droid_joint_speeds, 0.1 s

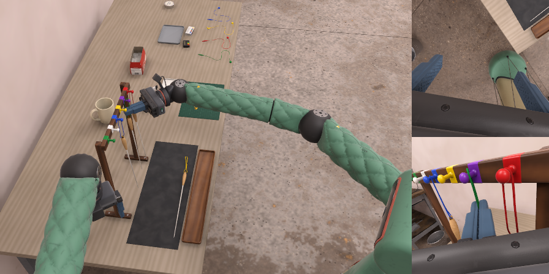R joints 81 6 -77 54 -19 44 -84, 984 289 359, -1 100 0, 100 1 0, 0. L joints 2 110 13 118 115 -93 30, 559 533 440, 0 0 -100, 0 -100 0, 110. Torso joints 714. Camera -74 574 1398, 58 -33 -74, -49 -87 0

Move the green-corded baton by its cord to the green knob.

[0.02, 0.07, 0.00, 0.11, -0.01, -0.03, 0.05, 1.00, 0.00, 0.00, 0.00, 0.00, 0.00, 0.00, 0.00, 0.00, 0.000]
